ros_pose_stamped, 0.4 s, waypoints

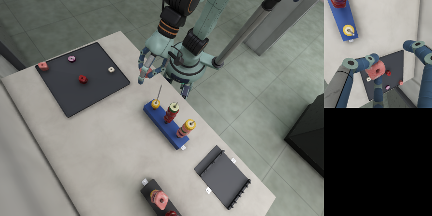R 446 -135 298, 41 -14 -90, 31 -91 28, 56, tips 0 -7 146, 50 29 147, -38 23 147. Base. Camera 773 -45 743, -44 0 -90, -32 93 16
pose: {position: {x: 0.4463, y: -0.1348, z: 0.2983}, orientation: {x: 0.957, y: 0.184, z: 0.194, w: 0.111}}
gripper: {position: 0.0565}
thumb: {thumb_x: 0.0000, thumb_y: -0.0068, thumb_z: 0.1464}
index: {index_x: 0.0500, index_y: 0.0289, index_z: 0.1468}
middle: {middle_x: -0.0379, middle_y: 0.0226, middle_z: 0.1468}
base: {forward: 0.0000, left: 0.0000, turn_left: 0.000}

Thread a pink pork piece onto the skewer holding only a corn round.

pose: {position: {x: 0.4429, y: -0.0849, z: 0.3119}, orientation: {x: 0.934, y: 0.202, z: 0.223, w: 0.194}}
gripper: {position: 0.0416}
thumb: {thumb_x: 0.0000, thumb_y: -0.0022, thumb_z: 0.1442}
index: {index_x: 0.0502, index_y: 0.0291, index_z: 0.1468}
middle: {middle_x: -0.0290, middle_y: 0.0160, middle_z: 0.1452}
base: {forward: 0.0000, left: 0.0001, turn_left: 0.000}
